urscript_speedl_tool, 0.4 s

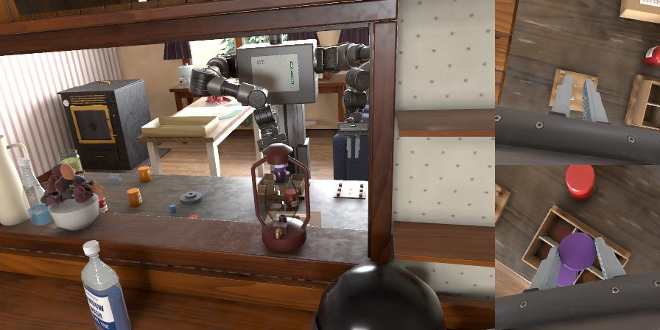R 63 628 1539, 18 92 -36, -89 0 -46, 48. L 338 583 1467, -13 90 -42, -96 0 29, 16. Camera 753, -4 37 93, 100 10 0

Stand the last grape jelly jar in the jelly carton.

speedl(in_tool([-0.031, -0.001, 0.067, 0.00, 0.00, 0.00]), a=5) # right
rq_move(172) # right
speedl(in_tool([0.000, 0.000, 0.000, 0.00, 0.00, 0.00]), a=5) # left
rq_move(218) # left
